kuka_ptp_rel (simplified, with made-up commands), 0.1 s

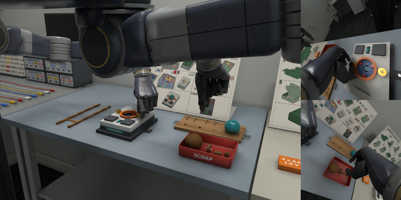R joints 97 100 -87 133 74 -57 45, 370 -294 153, 0 0 -100, 100 0 0, 12, tips 15 28 124, 15 66 126, 6 44 74, -10 40 66, -21 39 59. L joints 7 77 -86 63 113 -85 -87, 427 -54 51, 0 1 -100, 77 64 1, 11, tips 18 -29 106, 17 -66 108, 7 -44 73, -10 -40 64, -21 -38 58. Torso joints 518. Base. Camera -270 -466 382, 83 45 -32, 48 -88 0

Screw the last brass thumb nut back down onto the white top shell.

R: PTP_REL {A1 0.00, A2 0.00, A3 0.00, A4 -0.05, A5 0.05, A6 0.02, A7 -0.06}
R: GRIP(12.2)
L: PTP_REL {A1 3.70, A2 -0.07, A3 -1.39, A4 5.81, A5 -3.51, A6 7.05, A7 11.71}
L: GRIP(11.0)
L: SET_ring({ring_x 0.0, ring_y 0.1, ring_z 1.1})
L: SET_little({little_x -0.4, little_y -1.1, little_z 0.9})
